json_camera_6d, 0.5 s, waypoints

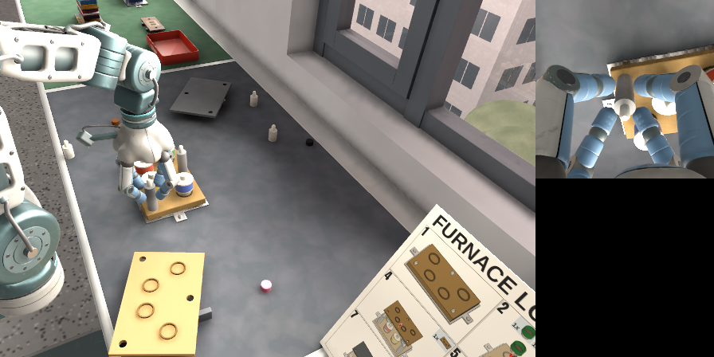R -239 18 869, -6 76 64, 46 -55 70, 34, tips 0 -27 157, 26 0 157, 0 26 158, -26 0 157. Base. Camera 667, 6 -76 -64
{"arm": {"position": [-0.239, 0.018, 0.869], "rotation": [-0.886, -0.340, 0.315, 0.460, -0.550, 0.697], "gripper": 0.034, "thumb": [0.000, -0.027, 0.157], "index": [0.026, 0.000, 0.157], "middle": [0.000, 0.026, 0.158], "ring": [-0.026, 0.000, 0.157]}, "base": [0.000, 0.000, 0.000]}

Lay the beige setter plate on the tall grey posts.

{"arm": {"position": [-0.236, -0.013, 0.843], "rotation": [-0.886, -0.340, 0.315, 0.460, -0.550, 0.697], "gripper": 0.034, "thumb": [0.000, -0.027, 0.157], "index": [0.026, 0.000, 0.158], "middle": [0.000, 0.026, 0.157], "ring": [-0.026, 0.000, 0.157]}, "base": [0.000, 0.000, 0.000]}
